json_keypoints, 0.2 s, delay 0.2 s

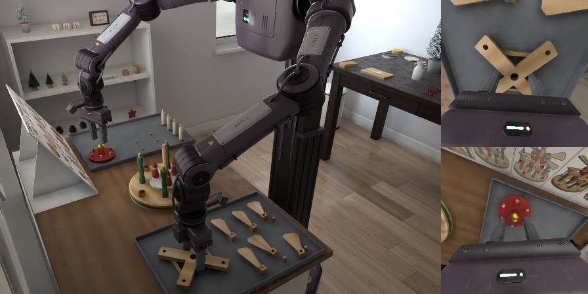R 569 -323 84, 0 0 -100, 41 -91 0, 40. L 544 305 26, 0 0 -100, 3 100 0, 61. Base. Camera 884 911 747, -49 -71 -50, -83 56 2
{"right": {"points": [568.8, -322.5, 204.0, 556.3, -295.4, 84.0, 581.0, -349.7, 83.9]}, "left": {"points": [543.7, 305.1, 146.2, 545.0, 345.9, 26.2, 542.3, 264.6, 26.2]}, "base": [0.0, 0.0, 0.000]}

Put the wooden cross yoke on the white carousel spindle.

{"right": {"points": [569.1, -322.5, 203.9, 556.6, -295.3, 83.9, 581.2, -349.6, 83.9]}, "left": {"points": [535.5, 296.7, 180.4, 537.9, 332.7, 60.5, 532.9, 261.3, 60.4]}, "base": [0.1, 0.0, 0.000]}
